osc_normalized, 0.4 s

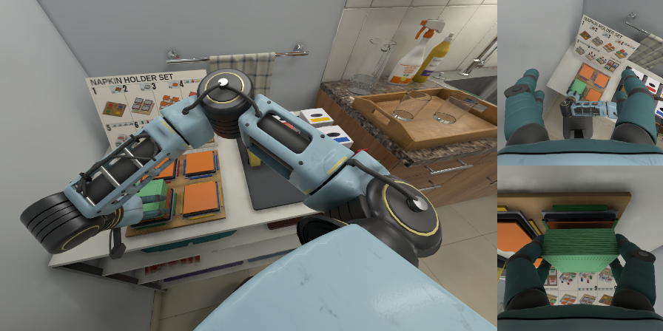R 467 27 76, 46 -26 -85, 49 87 0, 91, tips 18 -53 133, 19 53 133, -19 53 133, -19 -53 133. L 445 32 610, 64 -7 -77, -4 -100 6, 112, tips 19 66 131, 19 -66 131, -19 -66 131, -19 66 131. Base. Head -41 49. Camera 112 -51 502, 49 -44 -75, -66 -75 0

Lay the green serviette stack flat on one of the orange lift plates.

[0.000, 0.000, -0.046, -0.002, 0.003, -0.003, -0.76, 0.000, -0.101, -0.003, 0.000, 0.142, -0.009, 0.000, 0.148, -0.008, 0.000, -0.156, -0.007, 0.000, 0.000, 0.000, 0.000, 0.000, 0.000, -1.00, 0.000, 0.000, 0.000, 0.000, 0.000, 0.000, 0.000, 0.000, 0.000, 0.000, 0.000, 0.000, 0.000, 0.000, 0.000, 0.000, 0.000]
